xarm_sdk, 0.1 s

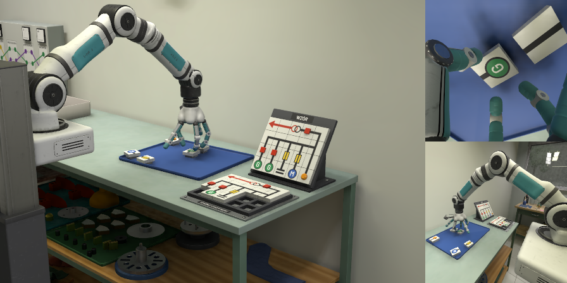R 696 33 912, 0 0 -100, 20 -98 0, 61, tips 0 -38 146, 112 -37 129, 22 31 147, -22 31 146, -113 -37 129. Base. Camera -882 -1652 1574, 68 68 -27, 70 -71 -1
arm.set_servo_cartesian([695.7, 33.2, 912.3, 179.9, 0.1, 11.7])
arm.set_gripper_position(325)
arm.move_thumb(0.0, -38.5, 146.3)
arm.move_index(112.5, -36.7, 129.1)
arm.move_middle(22.4, 31.0, 146.5)
arm.move_ring(-22.5, 30.7, 146.4)
arm.move_little(-113.3, -36.7, 128.8)
base.move(0.0, 0.0, 0.0)

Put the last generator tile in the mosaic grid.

arm.set_servo_cartesian([695.9, 33.4, 909.9, 179.9, 0.1, 11.7])
arm.set_gripper_position(326)
arm.move_thumb(0.0, -38.6, 146.2)
arm.move_index(111.9, -36.4, 129.7)
arm.move_middle(22.3, 31.0, 146.7)
arm.move_ring(-22.3, 30.4, 146.6)
arm.move_little(-113.8, -36.5, 128.2)
base.move(-0.1, 0.0, 0.0)
